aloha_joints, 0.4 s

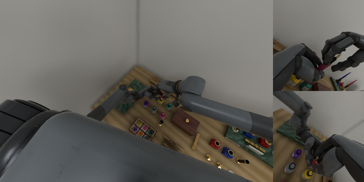R joints 47 59 -77 129 41 -46 28, 433 -15 186, 0 -1 -100, 48 88 -1, 23, tips 17 27 123, 25 67 125, 6 66 125, -13 40 66. L joints -7 17 -19 96 110 -45 -10, 440 -12 144, -18 -98 -1, -98 18 -1, 8, tips 17 -34 123, 25 -59 124, 6 -58 124, -14 -43 56. Torso joints 791. Base. Head 20 60. Camera 113 23 729, 47 17 -87, 34 -94 0
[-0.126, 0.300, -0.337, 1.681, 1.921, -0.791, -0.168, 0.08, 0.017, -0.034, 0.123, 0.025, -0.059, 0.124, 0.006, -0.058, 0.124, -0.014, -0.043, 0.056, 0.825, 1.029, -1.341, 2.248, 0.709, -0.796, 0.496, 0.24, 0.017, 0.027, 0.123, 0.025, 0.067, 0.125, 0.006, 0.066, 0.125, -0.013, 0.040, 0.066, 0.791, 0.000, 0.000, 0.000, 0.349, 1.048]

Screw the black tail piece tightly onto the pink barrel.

[-0.126, 0.300, -0.336, 1.680, 1.922, -0.792, -0.168, 0.00, 0.019, -0.052, 0.117, 0.024, -0.047, 0.119, 0.006, -0.051, 0.120, -0.013, -0.043, 0.056, 0.764, 0.998, -1.330, 2.226, 0.594, -0.823, 0.593, 0.24, 0.017, 0.027, 0.123, 0.025, 0.066, 0.125, 0.006, 0.066, 0.125, -0.013, 0.040, 0.066, 0.791, 0.000, 0.000, 0.000, 0.347, 1.046]
